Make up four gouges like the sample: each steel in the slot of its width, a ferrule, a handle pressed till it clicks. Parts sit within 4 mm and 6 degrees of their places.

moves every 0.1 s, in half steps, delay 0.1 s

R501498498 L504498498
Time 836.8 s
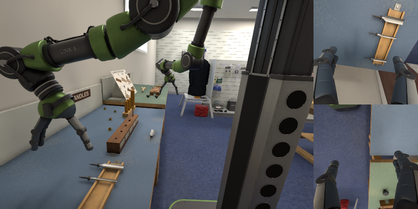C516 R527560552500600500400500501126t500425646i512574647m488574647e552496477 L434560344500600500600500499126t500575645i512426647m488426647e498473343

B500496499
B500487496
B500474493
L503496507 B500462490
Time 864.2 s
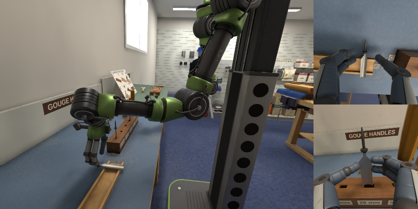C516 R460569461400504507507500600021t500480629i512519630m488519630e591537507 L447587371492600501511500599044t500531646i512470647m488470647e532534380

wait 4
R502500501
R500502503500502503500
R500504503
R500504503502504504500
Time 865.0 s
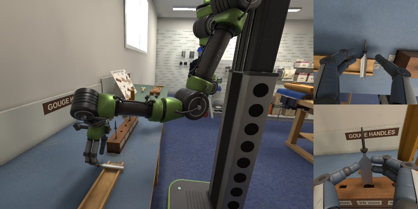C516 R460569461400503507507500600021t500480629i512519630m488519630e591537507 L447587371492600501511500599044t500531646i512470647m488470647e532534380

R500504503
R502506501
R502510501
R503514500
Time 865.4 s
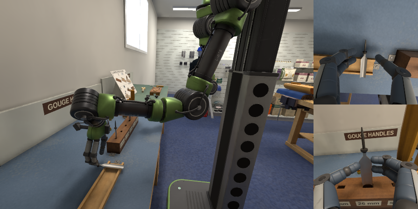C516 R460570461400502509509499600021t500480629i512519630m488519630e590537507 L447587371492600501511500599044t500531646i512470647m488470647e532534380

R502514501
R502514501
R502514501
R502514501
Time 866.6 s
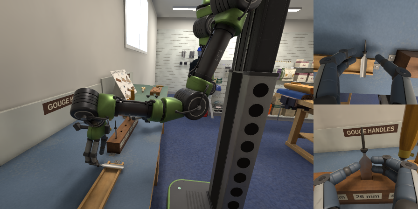C516 R460578461400502509509499600021t500480629i512519630m488519630e587538506 L447587371492600501511500599044t500531646i512470647m488470647e532534380

R502514501
R502514501
R503514500
R503514500
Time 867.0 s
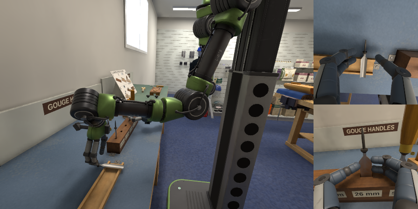C516 R460581461400502509509499600021t500480629i512519630m488518630e586538505 L447587371492600501511500599044t500531646i512470647m488470647e532534380

R503510500
R502506501
hold
hold
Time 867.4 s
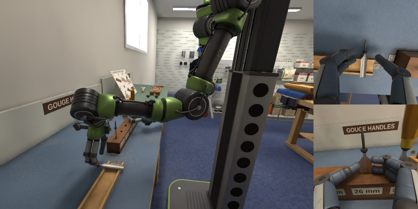C516 R460582461400502509509499600021t500480629i512519630m488518630e586538505 L447587371492600501511500599044t500531646i512470647m488470647e532534380

hold
Rt500504499i500495498m500496498 L502516501499498502500t500495500i500504500m500504500
Rt500501499i500498499m500498499 L503532502t500494500i500505500m500505500
Rt500499500i500501500m500501500 L503544502i500505500m500505500
R507496500t500498499i500502500m500502500 L503542500t500494500i500505500m500505500
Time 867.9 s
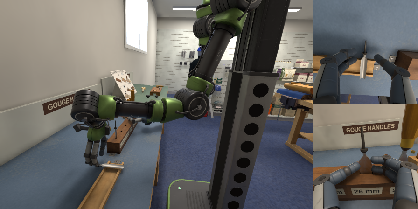C516 R460582461400502509509499600022t500479629i512519630m488519630e586538505 L447590371492600501510500600036t500527646i512473647m488473647e532534380

R526494499t500497500i500504500m500504500 L503528500t500494500i500505500m500505500
R547492497t500496500i500505500m500505500 L503514500t500494500i500505500m500505500
R560490496t500495500i500506500m500506500 Lt500494500i500505500m500505500
R558488497 Lt500494500i500505500m500505500
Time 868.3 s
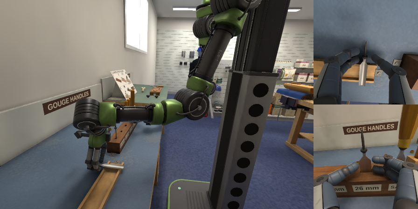C516 R464581461400502509509499600030t500476629i512523630m488523630e590537508 L447595371492600500510500600024t500520646i512479647m488479647e532534380

R540492499499498502500 Lt500494500i500505500m500505500
Lt500494500i500505500m500505500
Lt500494500i500505500m500505500
R502498501500500500500 Lt500494500i500505500m500505500
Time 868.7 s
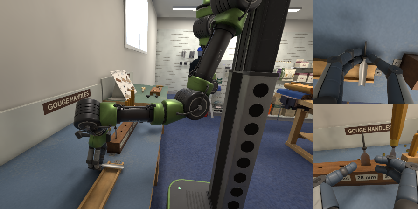C516 R470580461400502508508499600036t500473629i512526630m488526630e593537510 L447595371492600500510500600012t500513646i512484647m488484647e532534380

Lt500494500i500505500m500505500
Lt500498499i500501499m500501499
Lt500494497i500505498m500504498
R503500500 Lt500489494i500508496m500508496
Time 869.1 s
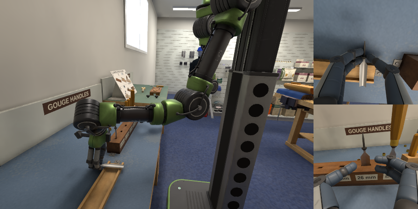C516 R470580461400502508508499600036t500473629i512526630m488526630e593537511 L447595371492600500510500600007t500510646i512486647m488486647e532534380

Lt500487493i500511496m500511496
Lt500488494
Li500511496
hold
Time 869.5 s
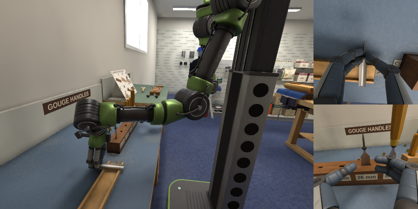C516 R470580460400502508508499600036t500473629i512526630m488526630e593537511 L447595371492600500510500600005t500508645i512487647m488487647e532534380

hold
hold
hold
R503498500
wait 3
